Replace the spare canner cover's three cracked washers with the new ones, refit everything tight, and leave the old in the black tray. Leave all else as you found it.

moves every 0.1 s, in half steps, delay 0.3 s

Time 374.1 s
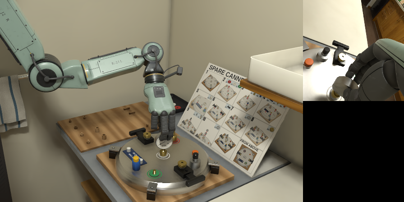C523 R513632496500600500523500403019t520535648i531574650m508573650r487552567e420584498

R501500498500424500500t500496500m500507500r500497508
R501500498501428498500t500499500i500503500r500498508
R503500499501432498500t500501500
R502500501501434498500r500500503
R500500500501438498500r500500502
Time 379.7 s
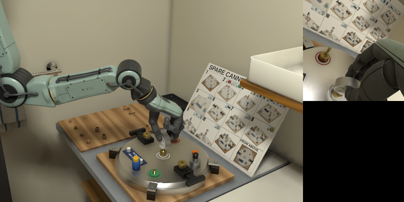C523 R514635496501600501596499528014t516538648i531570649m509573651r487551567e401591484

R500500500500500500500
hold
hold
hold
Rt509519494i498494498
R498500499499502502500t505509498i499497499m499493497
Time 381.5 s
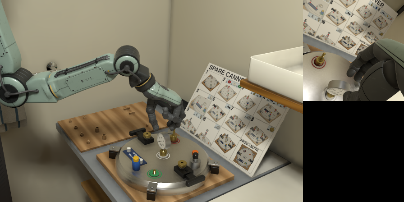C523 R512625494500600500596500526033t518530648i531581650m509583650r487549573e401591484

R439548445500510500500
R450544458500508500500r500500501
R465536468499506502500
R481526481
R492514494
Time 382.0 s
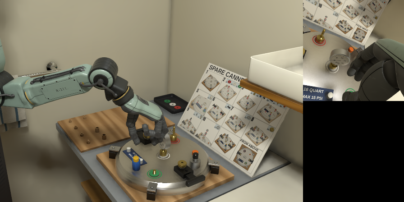C523 R497632480500600501598500519033t519530648i531582650m508583650r487548579e385593484

R498506499
hold
hold
hold
R501498498500496500500
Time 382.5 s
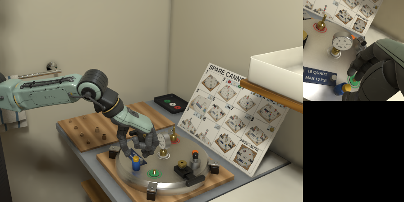C523 R491638475499600500599501516033t519530648i531582650m508583650r487549580e380593485

R501498498501494498500
R501500498501492498500
R499502497500490500500
R501500498500492500500
R501498498500494500500
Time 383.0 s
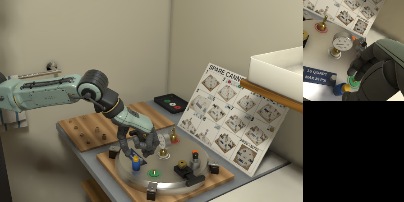C523 R492638475500600501598500519033t519530648i531582650m508583650r487549580e380593485

R501498498500496500500
hold
hold
hold
hold
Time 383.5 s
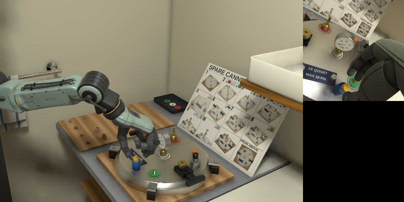C523 R492638475500600500597500525033t519530648i531582650m508583650r487549580e382593485

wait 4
R500506500
R500514500
R497524501
R497530501
R500532500498500499500
R500530500
R500520500
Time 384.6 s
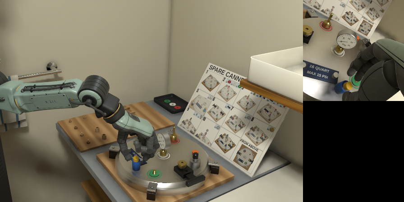C523 R492642475500600500597500525033t519530648i531582650m508583650r487549580e381593485

R500510500
R500504500
hold
hold
hold
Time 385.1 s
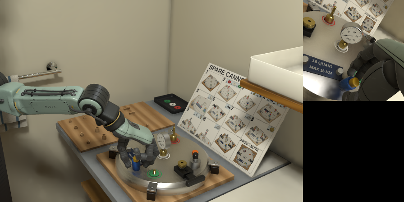C523 R492647475500600500597500525033t519530648i531582650m508583650r487549580e381593485

R500500500500498500500t501503500i500497500m500497500
Rt501504500i500496500m500495500
Rt500504500i500496500m500495500
Rt500503500i500496500m500495500
R500500500500498500500t500503500i500496500m500495500
Rt500503500i500496500m500495500
Rt500499500i500501500m500495500
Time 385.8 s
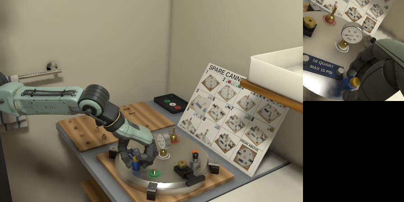C523 R492648475500600500597500526026t520533648i531578650m508578650r487549580e381593485

R500500500500498500500i500501500m500495500
Rm500495500
Rm500495500
R500496500500498500500m500495500
R500490500500494500500t500501500i500499500m500499500
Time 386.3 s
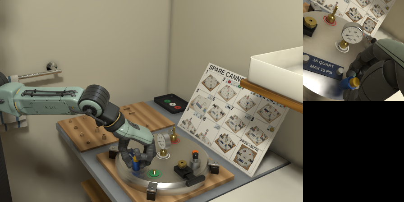C523 R492648475500600500596500527020t519534648i531577650m508570650r487549580e381593485

R505482498500482500500t500506499i499497499m500498498r500500499
R509476496500470500500t501509499i499495499m500497498r500500496
R516474495499454502500t501509498
R519476494501440503500t501508498i499494499m499497499r500500496
R522484493502432501500t501509498i499492498r500500497
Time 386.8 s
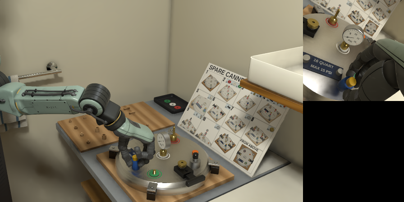C523 R492645475501600500594500534017t519535648i531576650m508565650r487549579e383593484

R522492493500428500500t501510497i499491497m500498499r500500497
R522498493500428500500t502511497i499491497m500497498r500501497
R522498493501428503500t502513496i498490497m500497498r500501497
R522498493501428503500r500501497
R522498493500426500500t503513497i498488497m500498500r500501497
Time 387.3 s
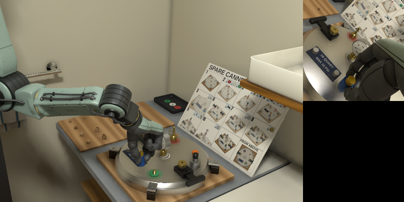C523 R496641473501600499567500574011t519538648i531576650m507562648r487549574e402590477

R521500495500426500500
R518502496499430502500i499487496m500498500r500501498
R516502495499436502500t503514496i498486496m500497499
R515504497500446500500
R511504497500462500500
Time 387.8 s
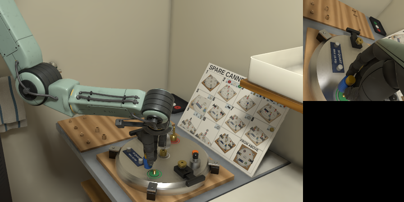C523 R503641471501600500496500600009t519539648i531576651m508559647r487550569e428580469

R505504498500476500500
hold
hold
hold
R502502501t504515496i498486496m500500501r500501500
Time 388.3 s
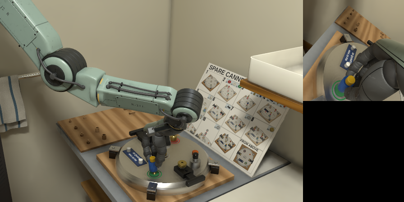C523 R506642470500600500453500588008t519539648i531576651m508558647r487551567e443570468

R504504500
R504506500
R502508501
R502510501
R502512501
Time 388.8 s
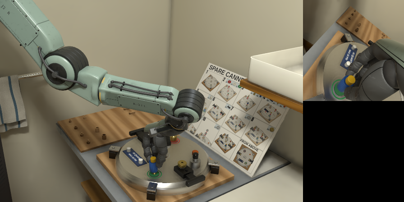C523 R507643471500600500453500588008t519540648i532576651m508558648r487552567e444569468

hold
hold
R499508502
R499504502t504513496i497487496
R500502500499498502500
